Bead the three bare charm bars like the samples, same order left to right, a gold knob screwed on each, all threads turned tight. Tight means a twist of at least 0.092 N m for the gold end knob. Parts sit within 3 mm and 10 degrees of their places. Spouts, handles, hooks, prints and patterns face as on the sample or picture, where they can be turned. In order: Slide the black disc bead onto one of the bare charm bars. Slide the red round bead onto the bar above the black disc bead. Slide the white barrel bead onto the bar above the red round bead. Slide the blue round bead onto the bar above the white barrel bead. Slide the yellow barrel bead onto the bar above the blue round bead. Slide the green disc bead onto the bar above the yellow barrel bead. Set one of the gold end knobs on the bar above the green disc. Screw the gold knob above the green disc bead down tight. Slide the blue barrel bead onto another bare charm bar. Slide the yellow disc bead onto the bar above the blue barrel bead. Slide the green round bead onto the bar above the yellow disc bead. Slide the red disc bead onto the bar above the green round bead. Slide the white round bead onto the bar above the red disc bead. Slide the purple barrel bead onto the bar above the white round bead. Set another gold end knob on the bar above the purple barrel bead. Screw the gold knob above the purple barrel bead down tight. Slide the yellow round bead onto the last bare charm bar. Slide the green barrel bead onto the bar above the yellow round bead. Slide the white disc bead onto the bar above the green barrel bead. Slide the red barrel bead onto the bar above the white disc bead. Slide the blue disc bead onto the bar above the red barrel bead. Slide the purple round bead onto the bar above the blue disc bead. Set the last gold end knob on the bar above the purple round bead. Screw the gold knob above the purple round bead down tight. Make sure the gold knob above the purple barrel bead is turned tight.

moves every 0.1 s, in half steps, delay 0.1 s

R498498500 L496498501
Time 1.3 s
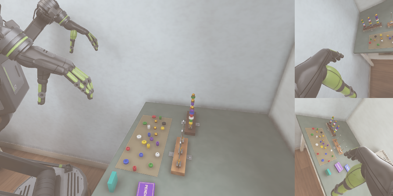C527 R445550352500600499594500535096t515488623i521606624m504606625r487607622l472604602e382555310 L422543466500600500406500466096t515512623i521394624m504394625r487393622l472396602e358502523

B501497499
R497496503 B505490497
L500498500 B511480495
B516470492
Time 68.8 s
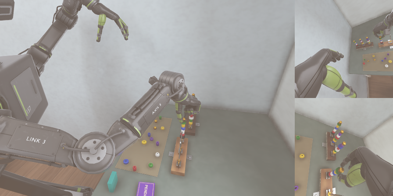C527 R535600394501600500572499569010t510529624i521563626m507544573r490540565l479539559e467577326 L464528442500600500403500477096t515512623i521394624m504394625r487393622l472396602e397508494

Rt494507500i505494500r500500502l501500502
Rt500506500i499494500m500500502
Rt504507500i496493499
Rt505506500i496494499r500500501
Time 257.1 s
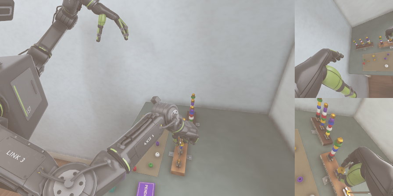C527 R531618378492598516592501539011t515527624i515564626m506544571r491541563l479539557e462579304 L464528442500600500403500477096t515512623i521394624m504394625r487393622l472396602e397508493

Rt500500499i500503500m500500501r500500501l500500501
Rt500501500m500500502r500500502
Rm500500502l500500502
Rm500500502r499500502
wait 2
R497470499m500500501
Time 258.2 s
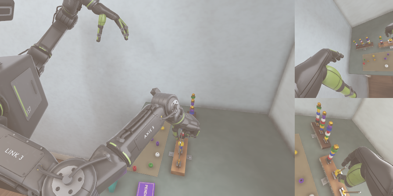C527 R531605378493598516592501539010t515529624i515564625m507544574r490541565l478539559e464573304 L464528442500600500403500477096t515512623i521394624m504394625r487393622l472396602e397508494

R437454475i500501500m500500501l501500501
R421492466
R416524463
R422548468
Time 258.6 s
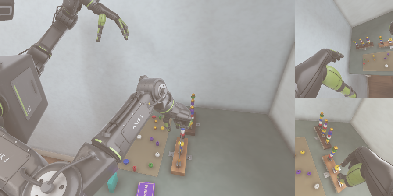C527 R517598373493599516592500539011t515528624i515565625m506544574r490540566l479539560e457572291 L464528442500600500403500477096t515512623i521394624m504394625r487393622l472396602e397508494

R427562472
R440574476
R452578482
R468574489
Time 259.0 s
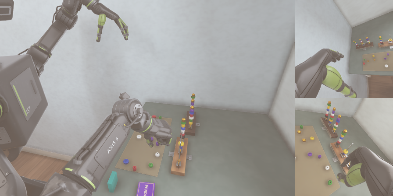C527 R503612367493599516592500539011t515528624i515565625m506544574r490540566l479539560e448578281 L464528441500600500403500477096t515512623i521394624m504394625r487393622l472396602e397508494

R480562493
R490542497500498500500
R496520500
R498506501
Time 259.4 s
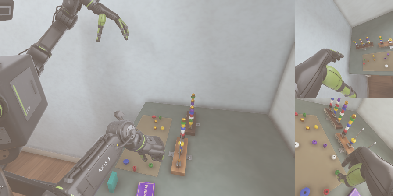C527 R500624365493598516592501540011t515528624i515565625m506544574r490540566l479539560e445581280 L464528441500600500403500477096t515512623i521394624m504394625r487393622l472396602e397508494

hold
hold
R498498501
R498500501
R498514501
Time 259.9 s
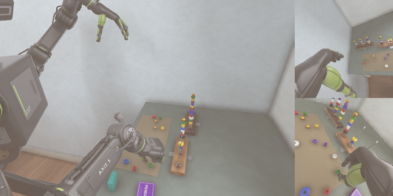C527 R500625365493598516592501540011t515528624i515565625m506544574r490540566l479539560e445581280 L464528441500600500403500477096t515512623i521394624m504394625r487393622l472396602e397508494

R498526501e498504501
R498530501
R498526501t500505500i500495500
R498520501
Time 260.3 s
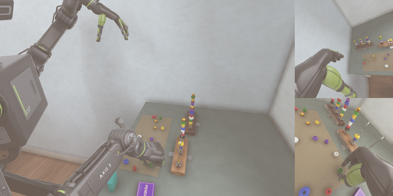C527 R500631365493599516592501540010t515529624i515564626m506544574r490540566l479539560e445583280 L464528441500600500403500477096t515512623i521394624m504394625r487393622l472396602e397508494

R498510501t500505500i500495500
Rt500502500i501497500
Rt500503499i501496499m500500499r500501499l500500499
Rm500500497r500501498l500500498
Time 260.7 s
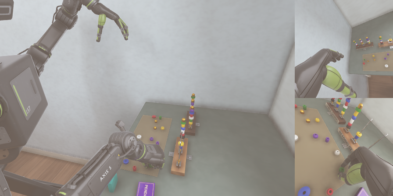C527 R500633365493598516592501540005t515532625i516561626m506544574r490540566l479539559e445584280 L464528441500600500403500477096t515512623i521394624m504394625r487393622l472396602e397508494

Rt500505499i500495499r500500497l500500497
Rm500500497r500500497
hold
R498494501
